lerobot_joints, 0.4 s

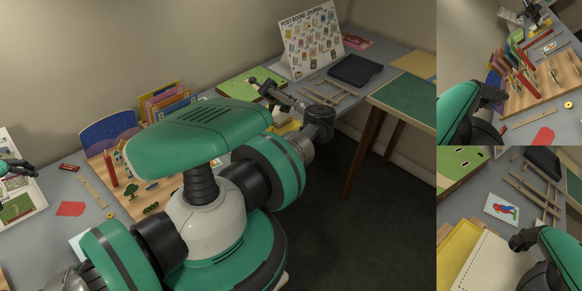R joints 47 78 -50 68 47 -71 89, 444 -708 27, 4 0 -100, -1 -100 0, 82, tips 15 -2 125, 24 96 125, 6 94 125, -10 43 56, -22 42 51. L joints 50 51 -5 92 104 -100 -48, 485 291 260, 7 -26 -96, -23 93 -27, 96, tips 15 12 123, 21 -106 124, 4 -106 125, -13 -107 122, -28 -104 102. Torso joints 229. Base. Camera -331 274 992, 56 -47 -68, -65 -76 0
{"right_j1.pos": 47.3, "right_j2.pos": 78.4, "right_j3.pos": -49.8, "right_j4.pos": 68.3, "right_j5.pos": 47.4, "right_j6.pos": -70.6, "right_j7.pos": 88.9, "right_grip.pos": 86, "right_thumb_x.pos": 14.9, "right_thumb_y.pos": -2.3, "right_thumb_z.pos": 124.7, "right_index_x.pos": 23.7, "right_index_y.pos": 96.4, "right_index_z.pos": 125.0, "right_middle_x.pos": 6.1, "right_middle_y.pos": 93.9, "right_middle_z.pos": 125.5, "right_ring_x.pos": -10.4, "right_ring_y.pos": 43.3, "right_ring_z.pos": 55.6, "right_little_x.pos": -22.2, "right_little_y.pos": 42.1, "right_little_z.pos": 50.9, "left_j1.pos": 49.7, "left_j2.pos": 51.1, "left_j3.pos": -4.7, "left_j4.pos": 92.3, "left_j5.pos": 104.0, "left_j6.pos": -100.0, "left_j7.pos": -47.6, "left_grip.pos": 100, "left_thumb_x.pos": 15.0, "left_thumb_y.pos": 12.0, "left_thumb_z.pos": 123.1, "left_index_x.pos": 21.1, "left_index_y.pos": -105.7, "left_index_z.pos": 124.2, "left_middle_x.pos": 4.0, "left_middle_y.pos": -106.2, "left_middle_z.pos": 125.3, "left_ring_x.pos": -12.5, "left_ring_y.pos": -106.9, "left_ring_z.pos": 121.5, "left_little_x.pos": -28.1, "left_little_y.pos": -104.4, "left_little_z.pos": 102.2, "t1.pos": 228.6, "forward.pos": 0.0, "left.pos": 0.0, "turn_left.pos": 0.0}

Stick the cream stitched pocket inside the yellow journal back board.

{"right_j1.pos": 44.9, "right_j2.pos": 80.1, "right_j3.pos": -50.2, "right_j4.pos": 69.9, "right_j5.pos": 48.7, "right_j6.pos": -68.0, "right_j7.pos": 91.8, "right_grip.pos": 70, "right_thumb_x.pos": 15.6, "right_thumb_y.pos": 9.5, "right_thumb_z.pos": 125.9, "right_index_x.pos": 22.5, "right_index_y.pos": 86.4, "right_index_z.pos": 126.0, "right_middle_x.pos": 6.0, "right_middle_y.pos": 92.4, "right_middle_z.pos": 125.5, "right_ring_x.pos": -10.6, "right_ring_y.pos": 43.6, "right_ring_z.pos": 55.3, "right_little_x.pos": -21.5, "right_little_y.pos": 41.3, "right_little_z.pos": 50.7, "left_j1.pos": 49.7, "left_j2.pos": 51.1, "left_j3.pos": -4.6, "left_j4.pos": 92.3, "left_j5.pos": 104.0, "left_j6.pos": -100.0, "left_j7.pos": -47.6, "left_grip.pos": 100, "left_thumb_x.pos": 15.0, "left_thumb_y.pos": 12.0, "left_thumb_z.pos": 123.1, "left_index_x.pos": 21.1, "left_index_y.pos": -105.6, "left_index_z.pos": 124.2, "left_middle_x.pos": 4.0, "left_middle_y.pos": -106.2, "left_middle_z.pos": 125.3, "left_ring_x.pos": -12.6, "left_ring_y.pos": -106.9, "left_ring_z.pos": 121.5, "left_little_x.pos": -28.2, "left_little_y.pos": -104.4, "left_little_z.pos": 102.2, "t1.pos": 228.6, "forward.pos": 0.2, "left.pos": 0.0, "turn_left.pos": 0.0}
